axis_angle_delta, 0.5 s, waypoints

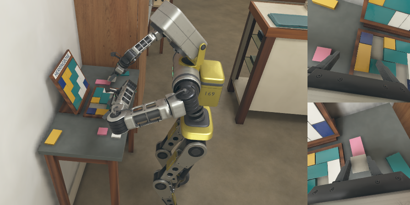R 481 -312 57, 58 -2 -82, -3 -100 1, 47. L 445 4 53, 59 0 -80, -1 -100 0, 109. Base. Camera 167 1082 1017, 2 -77 -63, -100 -7 6

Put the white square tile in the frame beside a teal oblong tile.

right position: -5.7 12.4 0.0; rotation: 0.04 0.34 0.94 1.2; gripper: 4.2
left position: -6.8 9.7 -0.3; rotation: -0.01 0.98 -0.19 3.3
base: 0.0 0.0 0.0
